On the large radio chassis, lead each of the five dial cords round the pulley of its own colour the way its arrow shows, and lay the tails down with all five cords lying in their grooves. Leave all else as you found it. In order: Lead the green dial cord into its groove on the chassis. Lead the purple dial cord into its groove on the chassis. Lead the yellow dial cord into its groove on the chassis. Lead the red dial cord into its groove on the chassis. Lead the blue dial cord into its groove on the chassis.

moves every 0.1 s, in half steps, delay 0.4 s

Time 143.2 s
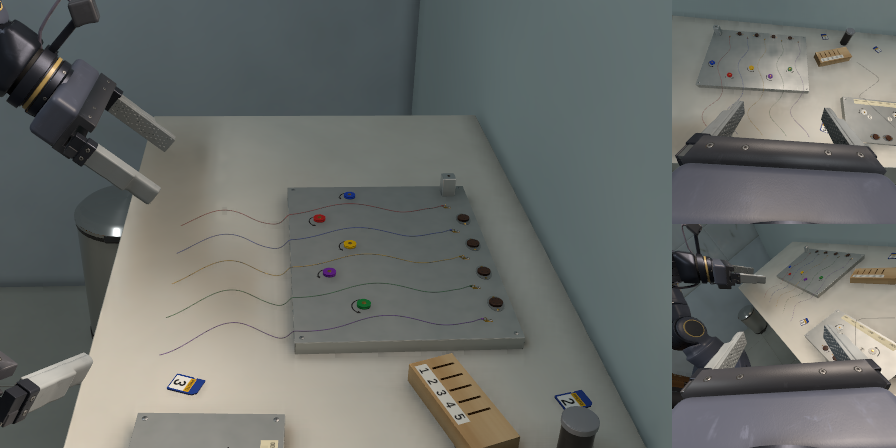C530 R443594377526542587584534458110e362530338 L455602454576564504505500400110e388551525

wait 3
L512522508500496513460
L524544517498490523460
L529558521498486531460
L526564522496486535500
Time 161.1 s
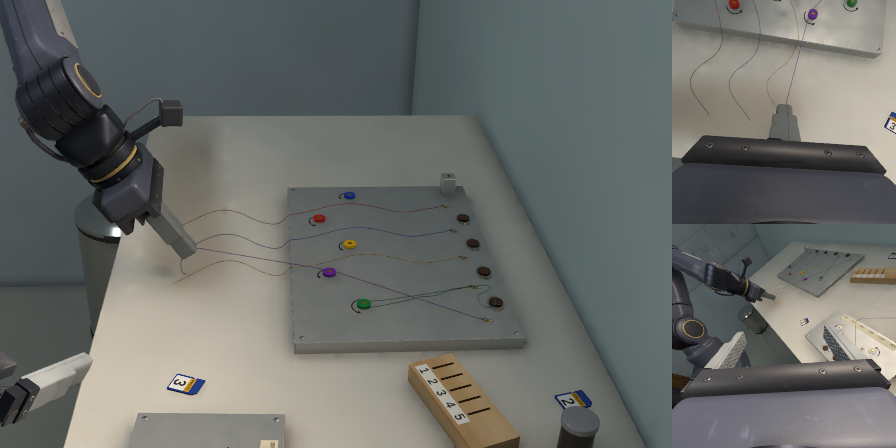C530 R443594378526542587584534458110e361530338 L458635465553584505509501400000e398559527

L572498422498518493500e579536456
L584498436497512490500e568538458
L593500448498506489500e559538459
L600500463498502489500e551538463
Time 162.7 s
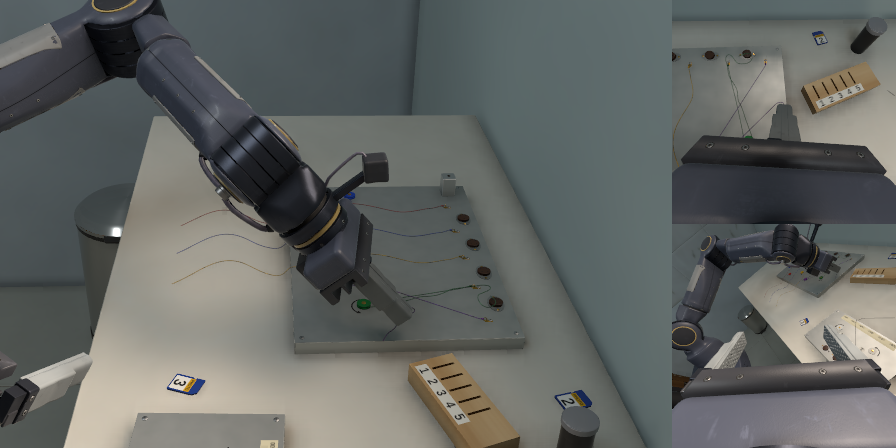C530 R443594377526542587584534458110e361530338 L522636440567574496494500400000e436582505

hold
hold
hold
hold
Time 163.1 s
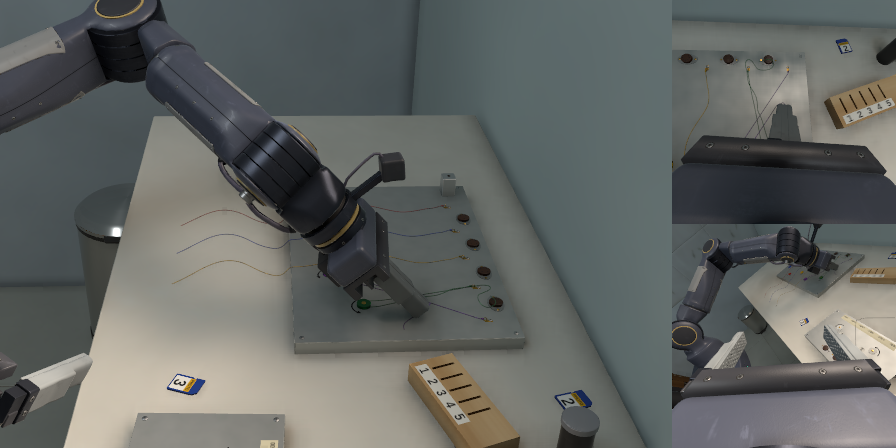C530 R443594377526542587584534458110e361530338 L525640448568573499499500400005e436584507

L481472506500498500540
L459450513500496500540
L433442523500494500540e458454534
L415454531500494500533
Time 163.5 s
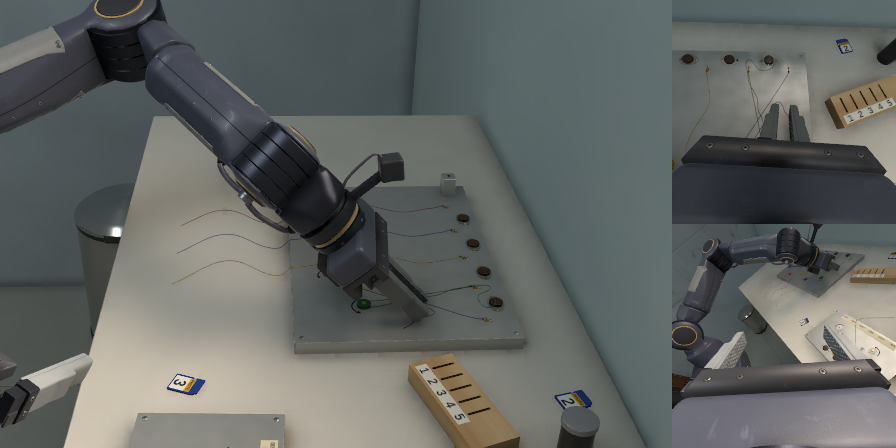C530 R443594377526542587584534458110e361530338 L525640448568573499499500400014e436583507

L402464537500494500500
L399472539499494502500
L396476537499494502500e425450537
L397480538499494502500e423454532
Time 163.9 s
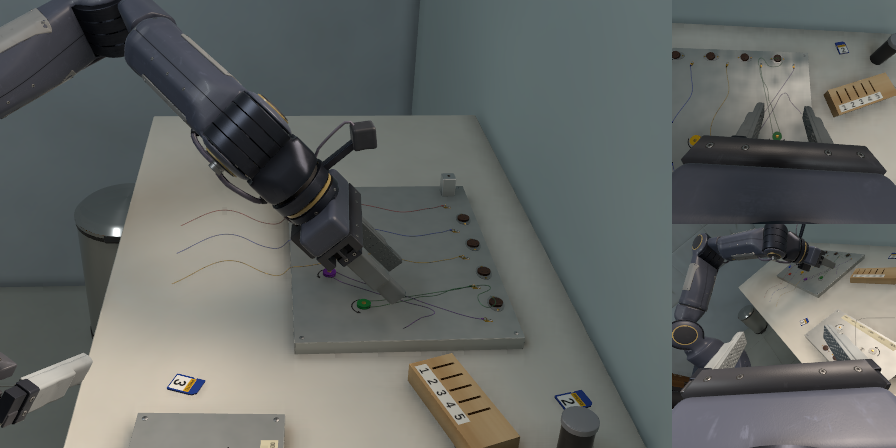C530 R443594377526542587584534458110e361530338 L513630452569573501502500400054e428575514

L395484539500492500500e416452527
L397486538500492500500e410448519
L395488539501494503500e402448514
L396490537501494503500e399452511
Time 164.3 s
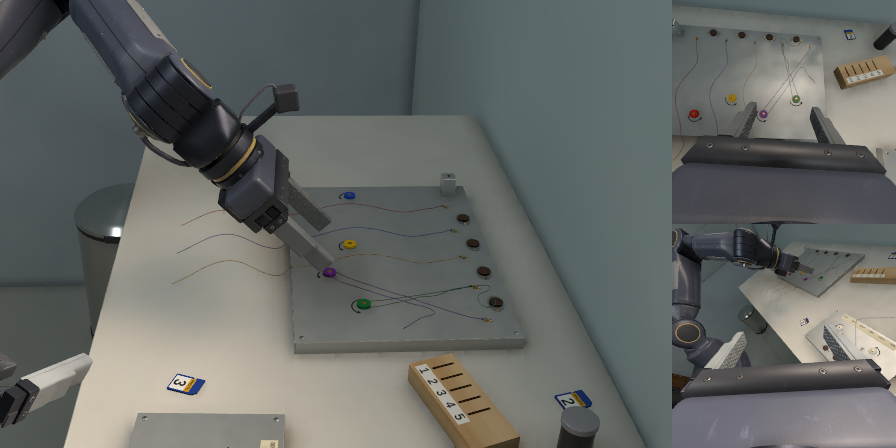C530 R443594377526542587584535458110e361530338 L493625460568573504506500400076e412563522

L405498534500494500500
L420502529500494500500
L451502519
hold
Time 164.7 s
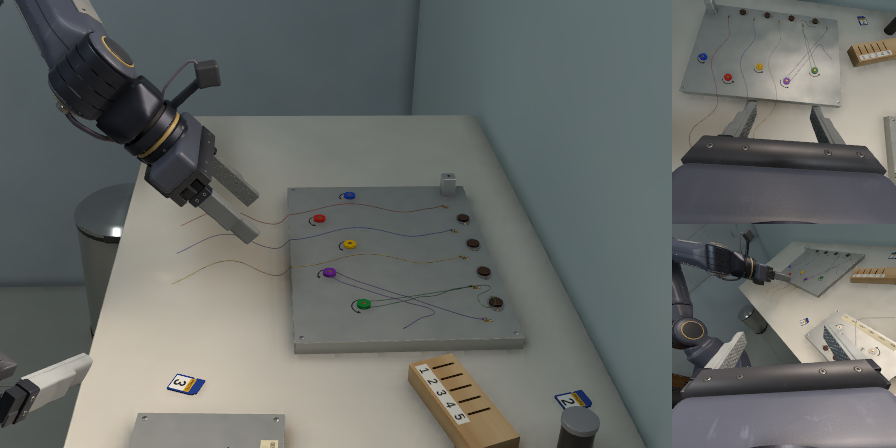C530 R443594377526542587584534458110e361530338 L472622468568573507511500401076e392553525

hold
hold
L502512507498496512460
L507526517496494524460
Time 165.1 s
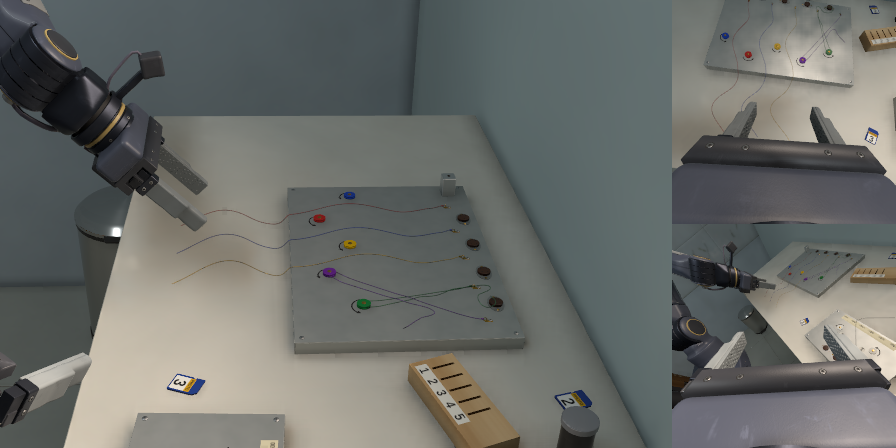C530 R443594377526542587584534458110e362530338 L461623472568573509513500401076e381550526

L512534521495492532460
L512536521494490534500
L509536518492488535500
L506536513492488535465
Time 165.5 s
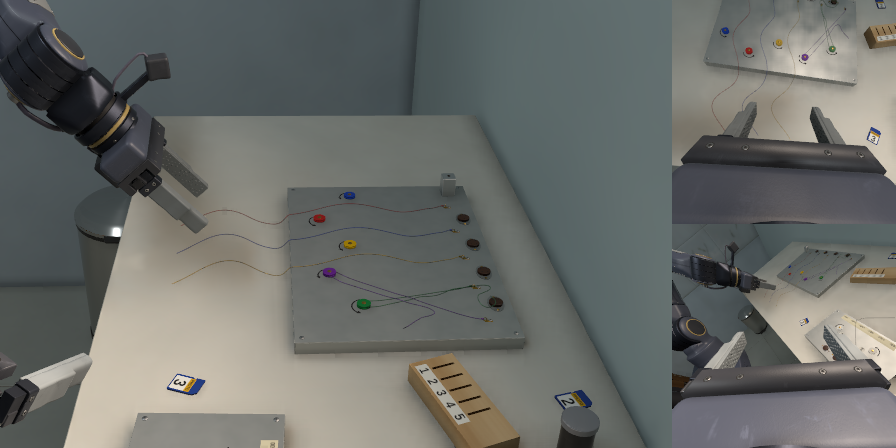C530 R443594377526542587584534458110e361530338 L462625473563577510515500401076e382550526

L505536510492490535500
L504536508491490537500
L502532507490490535500
L501530504490488535500e548548509
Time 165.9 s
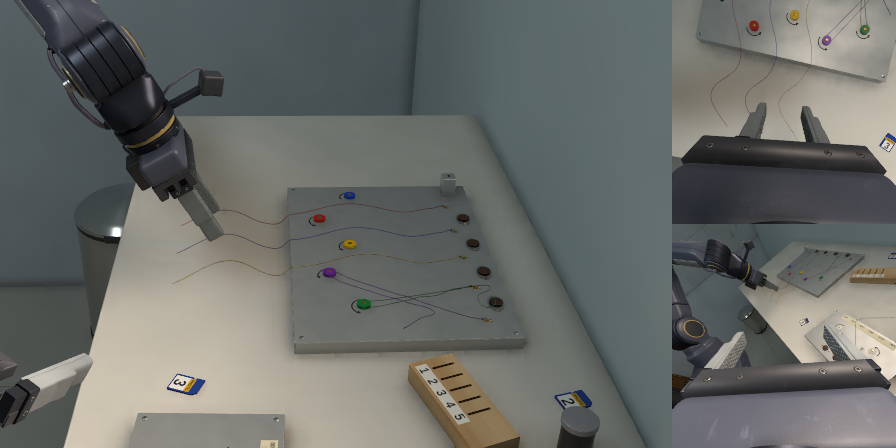C530 R443594377526542587584534458110e361530338 L464632477542590509522500402041e390554527

L499526502489490532500
L498524499491492526500
L497524501495496515500
L497524501498498506500
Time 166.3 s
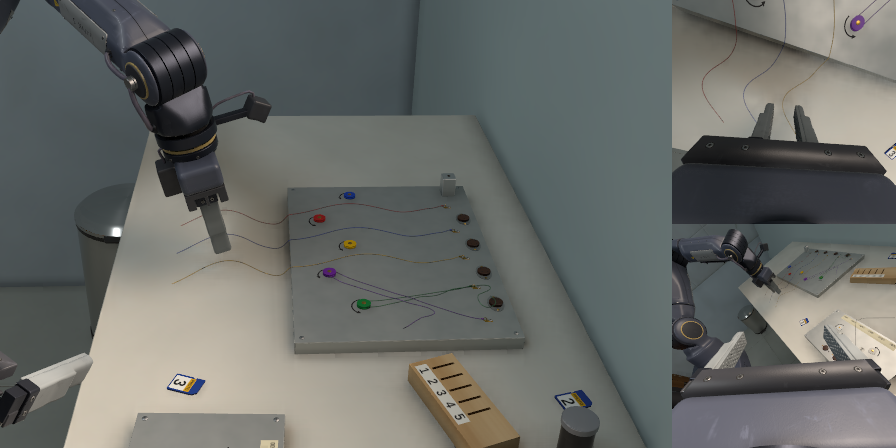C530 R443594378526542587584534458110e361530338 L465640478517598505529500404028e400562528

L498516499
hold
L498504499
L498504499500500500472
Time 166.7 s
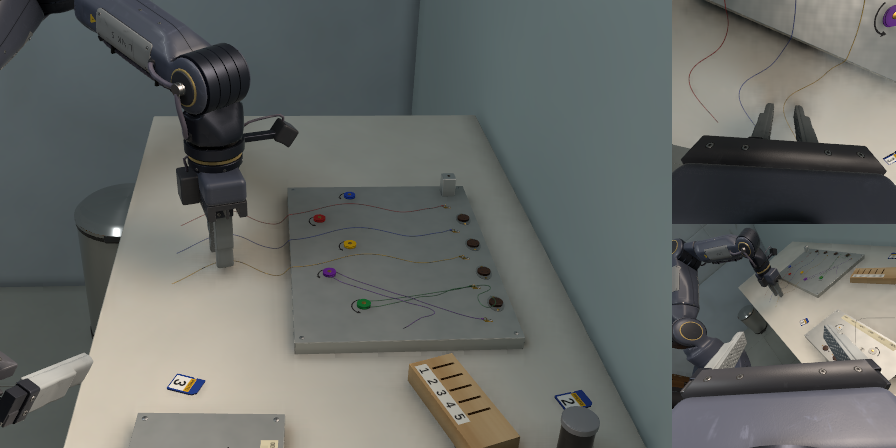C530 R443594378526542587584534458110e361530338 L465645479501600500534500406028e407569529

hold
hold
hold
hold
hold
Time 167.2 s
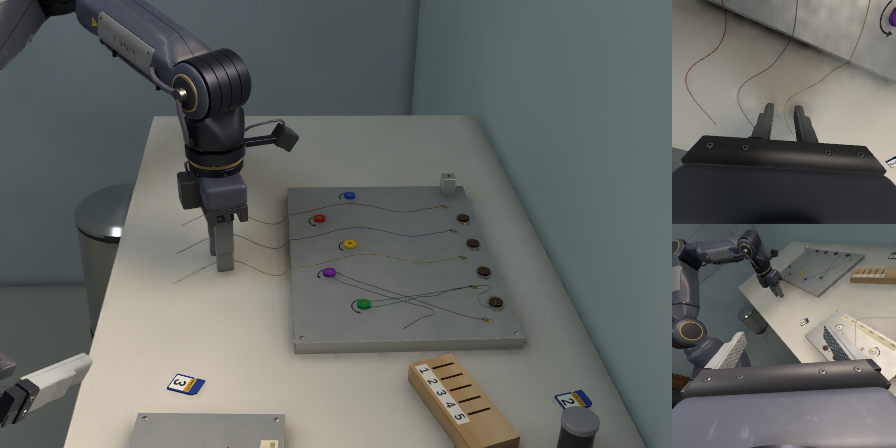C530 R443594377526542587584534458110e361530338 L465646479501600500534500406028e408570529

hold
hold
hold
hold
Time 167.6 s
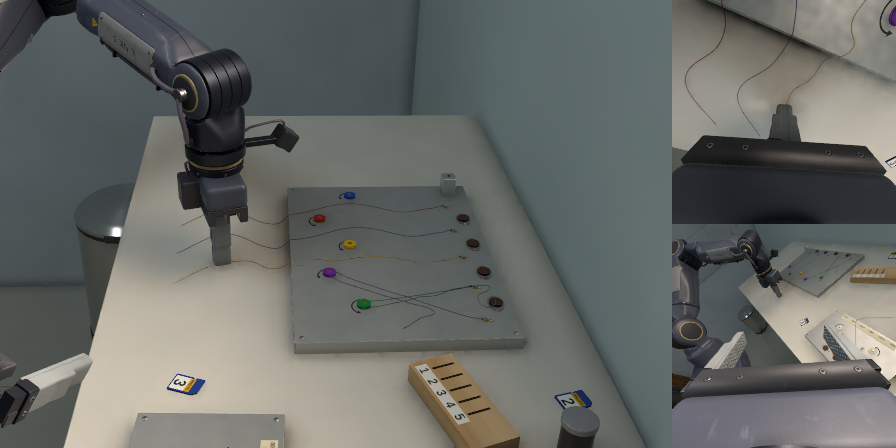C530 R443594377526542587584534458110e361530338 L465646479501600500534500406000e408570529

L496488501503498491500
L492472499506496483500
L487456495509496474500
L484450490513496469500e453442488
L481450489514494467500e451440483
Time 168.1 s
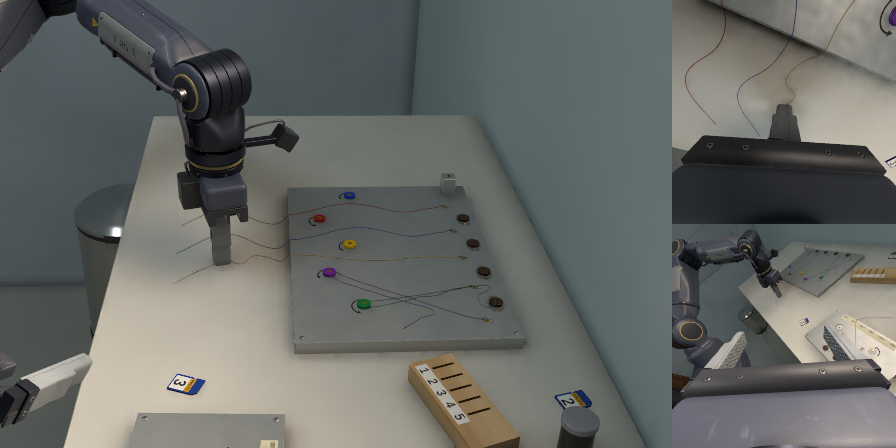C530 R443594377526542587584534458110e361530338 L465646479501600500534500406000e407569529

L479452488514496467500
L477464492512498472500
L480476495509498480500
L488488498504498489500
